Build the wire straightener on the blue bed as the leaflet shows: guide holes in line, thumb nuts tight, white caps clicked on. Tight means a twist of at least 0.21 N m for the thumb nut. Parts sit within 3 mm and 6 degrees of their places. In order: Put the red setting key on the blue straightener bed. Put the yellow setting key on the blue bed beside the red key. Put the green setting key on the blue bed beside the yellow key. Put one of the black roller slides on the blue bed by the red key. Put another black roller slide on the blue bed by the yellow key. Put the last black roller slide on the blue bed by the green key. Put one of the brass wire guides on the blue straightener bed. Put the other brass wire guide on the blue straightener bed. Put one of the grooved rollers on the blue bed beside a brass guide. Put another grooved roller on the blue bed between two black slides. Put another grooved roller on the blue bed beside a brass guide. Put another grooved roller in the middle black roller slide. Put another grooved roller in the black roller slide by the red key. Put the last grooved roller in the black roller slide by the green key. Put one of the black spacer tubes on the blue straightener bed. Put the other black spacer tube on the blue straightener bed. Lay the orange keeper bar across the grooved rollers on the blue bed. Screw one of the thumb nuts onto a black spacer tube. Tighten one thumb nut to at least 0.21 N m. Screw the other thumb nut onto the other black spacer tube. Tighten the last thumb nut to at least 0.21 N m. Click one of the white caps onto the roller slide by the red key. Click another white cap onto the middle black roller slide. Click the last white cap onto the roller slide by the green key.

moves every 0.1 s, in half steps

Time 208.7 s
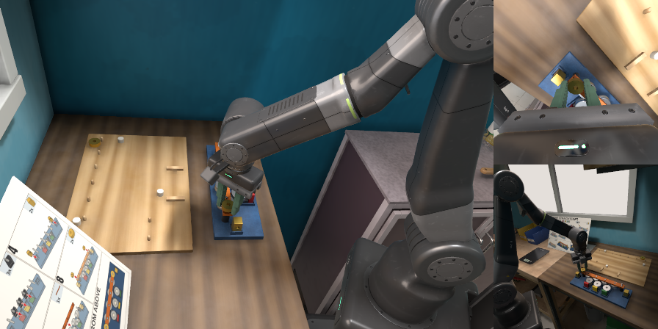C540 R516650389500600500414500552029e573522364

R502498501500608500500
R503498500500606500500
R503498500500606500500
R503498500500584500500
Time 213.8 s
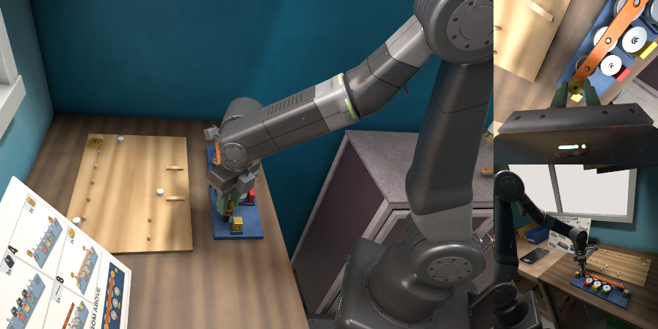C540 R516650389500600500571500570029e573523364

R501498498500582500500
R501498498500602500500
R501498498500606500500
R501498498500608500500
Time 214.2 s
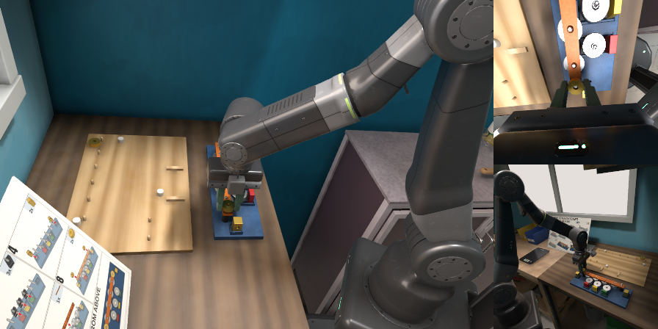C540 R516650389500600500600500504029e573523364

R501498498500608500500
R501498498500606500500
R501498498500606500500
R501498498500606500500
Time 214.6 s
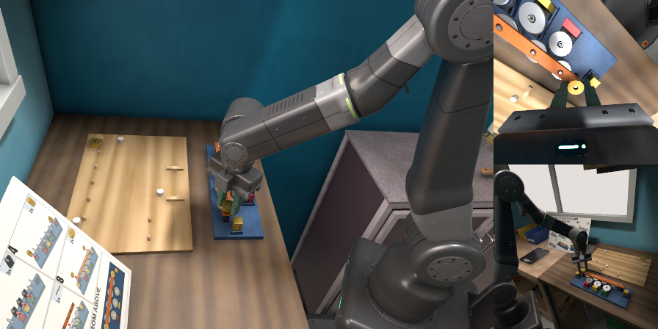C540 R516650389500600499574500432029e573522364

R501498498500606500500
R500498500500608500500
R500498500500608500500
R500498500500606500500
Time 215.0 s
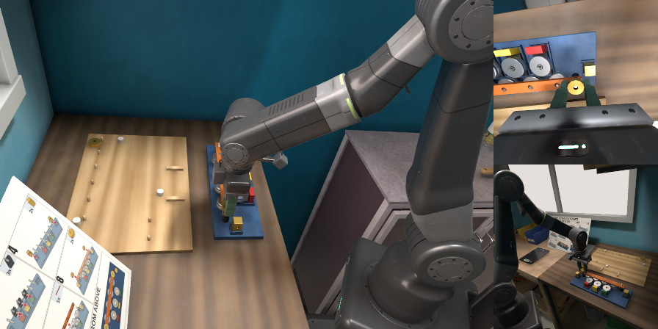C540 R516650389500600500514500401029e573522364

R500498500500606500500
R500498500498606499500
R500498500498608499500
R500498500500608500500
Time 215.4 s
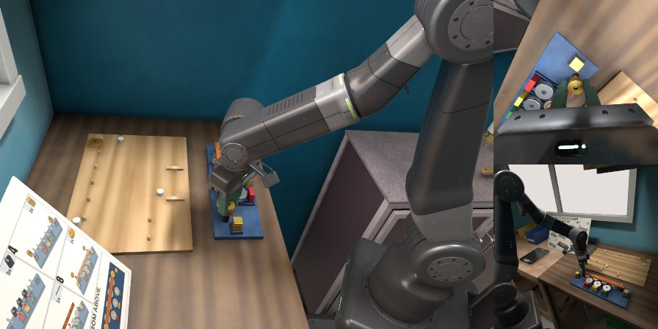C540 R516650389500600499432500427029e573523364

R500498500500606500500
R500498500500606500500
R502498501500606500500
R502498501501606498500
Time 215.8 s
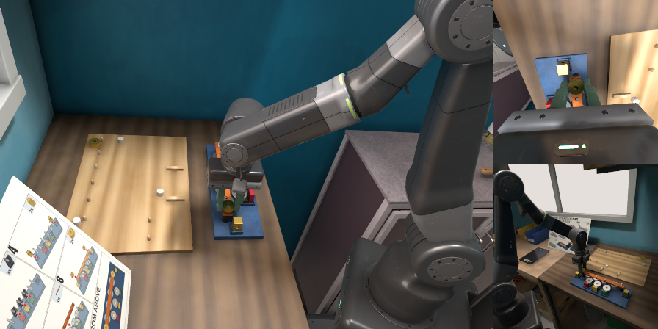C540 R516650389500600500400500496029e573522364

R502498501501608498500
R502498501500608500500
R502498501500606500500
R502498501500606500500
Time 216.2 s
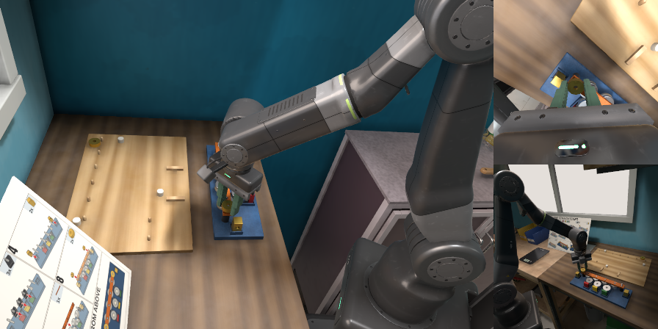C540 R516650389500600500426500568029e573522364

R502498501498606499500
R503498500498608499500
R503498500500600500500
R503498500500564500500
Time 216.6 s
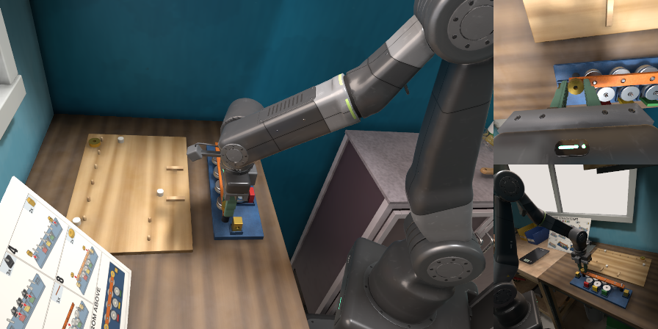C540 R516650389500600500490500600029e573523364

hold
hold
hold
R503498500500500500510
R503498500500500500509
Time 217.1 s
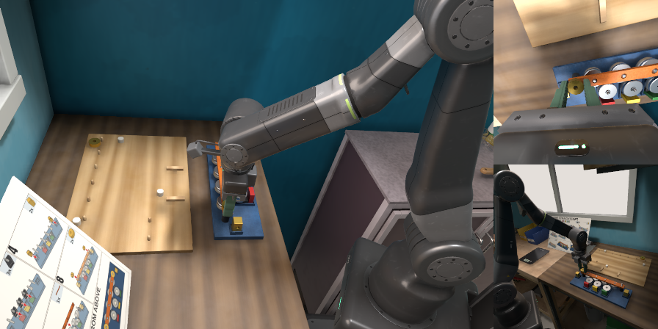C540 R516650389500600500495500600029e573523364

hold
hold
R500500500500476500500
R500500500500434500500
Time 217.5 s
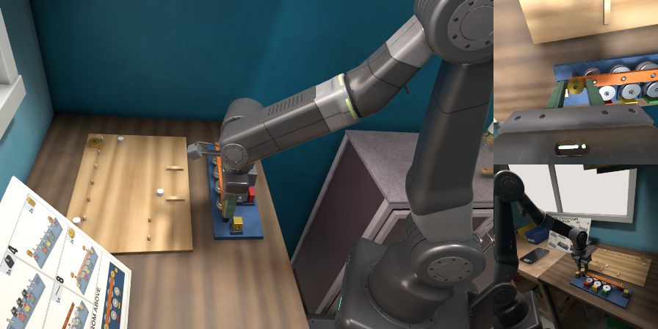C540 R516650389500600500482500598038e573523364

R503498500500404500500
R503498500500396500500
R503498500500394500500
R500500500500394500500
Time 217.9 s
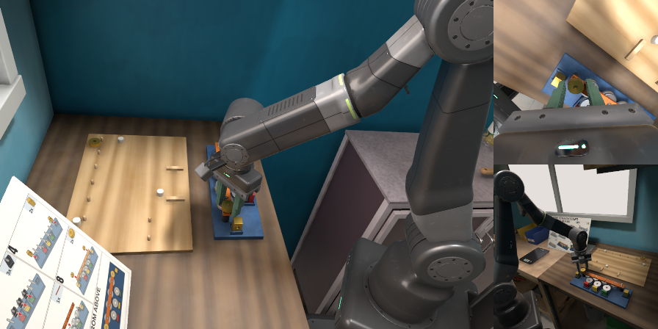C540 R516650389500600500419500558038e573523364

R501500498500394500500
R501500498500392500500
R503498500500392500500
R502498501500394500500
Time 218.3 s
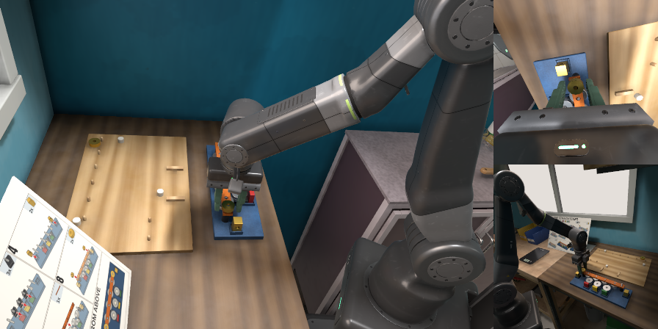C540 R516650389500600500401500483038e573523363

R502498501500394500500
R500498500500394500500
R501498498500394500500
R503500500500394500500
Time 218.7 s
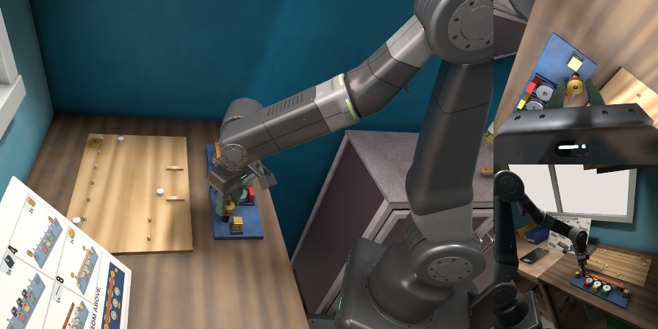C540 R516650389500600500442500419038e573523363

R503500500500392500500
R503500500500392500500
R503498500500394500500
R502498501500394500500
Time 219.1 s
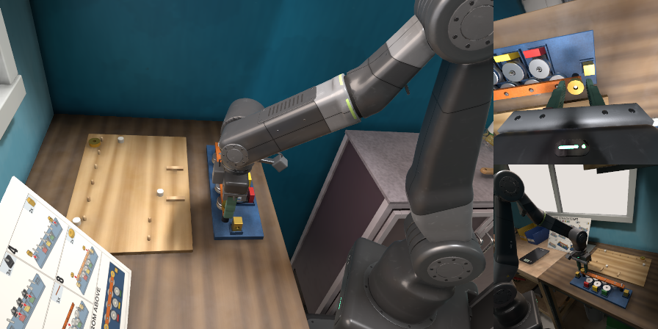C540 R516650389500600500516500401038e573522364

R500498500500394500500
R501500498500394500500
R501500498500394500500
R503498500500392500500
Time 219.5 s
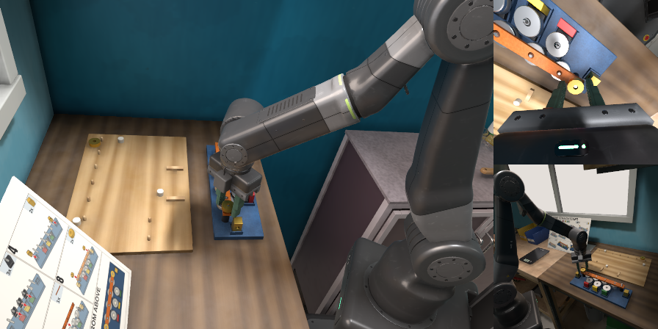C540 R516650389500600500581500442038e572523364

R502498501500392500500
R502498501500394500500
R501500498500418500500
R501500498499458502500
